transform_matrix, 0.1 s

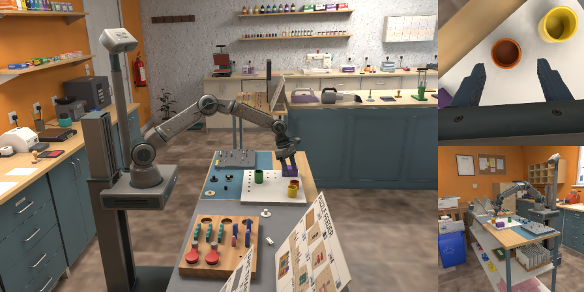R 765 60 112, 26 -21 -94, -59 -80 1, 60. Base. Camera 592 -1513 814, -10 94 -34, 99 9 -4
matrix: 0.761 -0.594 0.260 0.765 -0.558 -0.804 -0.206 0.060 0.332 0.012 -0.943 0.112; gripper: 0.060
base: 0.000 0.000 0.000

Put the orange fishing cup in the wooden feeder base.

matrix: 0.767 -0.580 0.275 0.770 -0.545 -0.814 -0.199 0.065 0.340 0.002 -0.941 0.106
